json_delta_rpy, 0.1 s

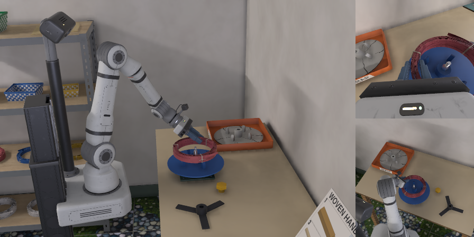R 516 74 121, 70 -38 -60, -48 -88 -1, 26. Base. Camera 45 -1660 1002, 19 90 -40, 97 -23 -4

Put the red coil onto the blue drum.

{"arm": {"grip": 0.00}}
